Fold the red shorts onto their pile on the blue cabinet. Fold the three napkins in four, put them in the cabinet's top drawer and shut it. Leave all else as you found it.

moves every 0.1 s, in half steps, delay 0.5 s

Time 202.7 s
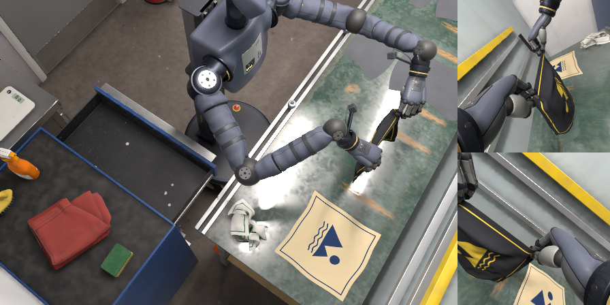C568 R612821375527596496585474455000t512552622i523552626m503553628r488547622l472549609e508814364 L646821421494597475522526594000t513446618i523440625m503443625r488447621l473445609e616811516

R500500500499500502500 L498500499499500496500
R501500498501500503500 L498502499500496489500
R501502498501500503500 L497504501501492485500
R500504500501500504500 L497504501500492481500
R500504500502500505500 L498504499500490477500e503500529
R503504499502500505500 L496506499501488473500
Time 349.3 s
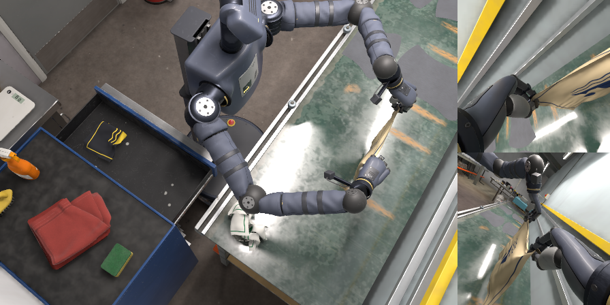C568 R610814368531587538555451568000t512553619i522554625m503559627r488550622l472552609e511812339 L641815423508599514412500548000t518451621i521441626m505456623r487452622l472451609e612789507

hold
hold
hold
hold
hold
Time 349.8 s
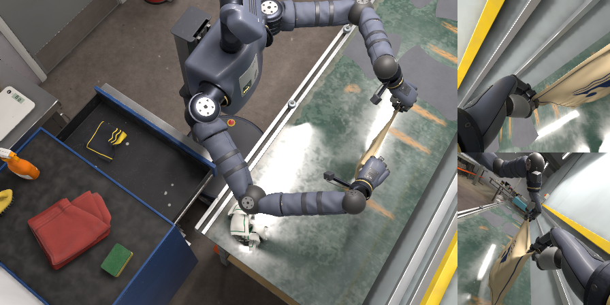C568 R610814367531587538555451567000t512553619i522554625m503559627r488550622l472552609e511812339 L641814423508598516413500549000t518451621i521441626m505456623r487452622l472451609e612788506

hold
hold
hold
hold
hold
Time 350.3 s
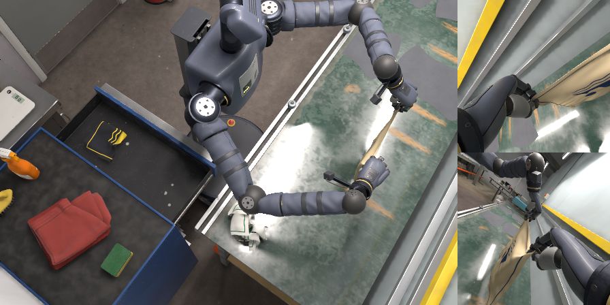C568 R610814367531587538555451567000t512553619i522554625m503559627r488550622l472552609e511812339 L641814423508598515413500549000t518451621i521441626m505456623r487452622l472451609e612788506

hold
hold
hold
hold
hold
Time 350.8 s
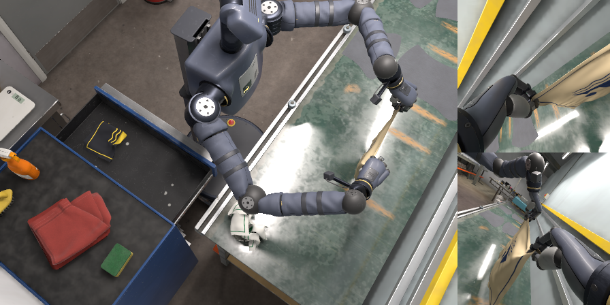C568 R610814367531587538555451567000t512553619i522554625m503559627r488550622l472552609e511812339 L641814423508598515413500549000t518451621i521441626m505456623r487452622l472451609e612788506

hold
hold
hold
hold
R497510501 L499512502
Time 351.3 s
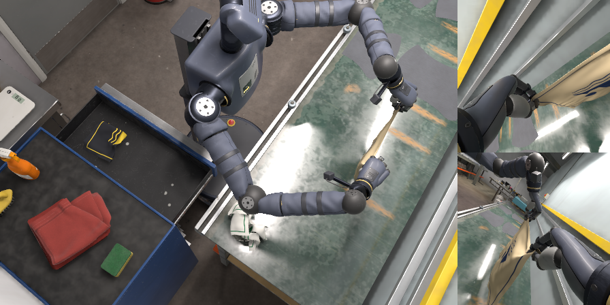C568 R610814367531587538555451567000t512553619i522554625m503559627r488550622l472552609e511812339 L641814423508598515413500549000t518451621i521441626m505456623r487452622l472451609e612788506

R497524501 L499524502
R495536502 L495534502
R490542505 L490540505
R477544511 L478544514
R465542520e457526489 L465542520
R458540523 L460542524
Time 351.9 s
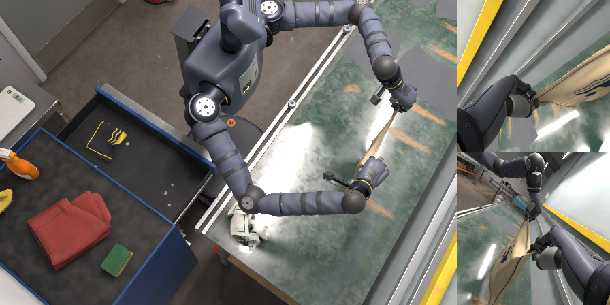C568 R609816368531587538555451567000t512553619i522554625m503559627r488550622l472552609e511813339 L641816423508598516413500549000t518451621i521441626m505456623r487452622l472451609e612788506

R456540523 L457540525
R458540523 L458540523e497512527
R458538523 L458538523
R458536523 L458536523
R458536523 L457536525
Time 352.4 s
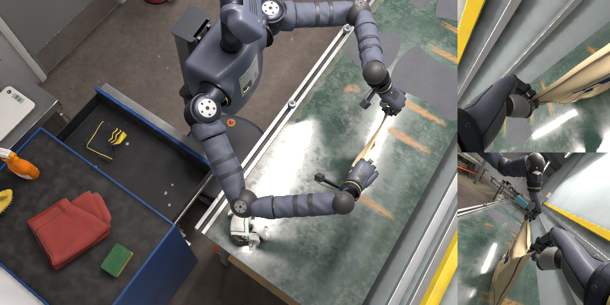C568 R604827371531587538555451567000t512553619i522554625m503559627r488550622l472552609e504819338 L635827426509598515413500549000t518451621i521441626m505456623r487452622l472451609e612794510

R456536523e453512496 L455536525
R456536523e452512498 L457536525
R456536523e454512499 L458536523
R457538525e456512499 L458536523
R457538525e455510501 L458538523
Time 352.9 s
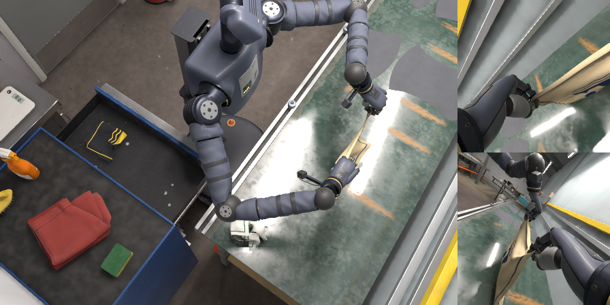C568 R592838377532587538555451567000t512553619i522554625m503559627r488550622l472552609e491827336 L624838433509598515413500549000t518451621i521441626m505456623r487452622l472451609e611798517

R458538523 L458536523
R461534520 L460534522
R466532518 L465532520
R474526514 L476526515
R481518510 L484520509
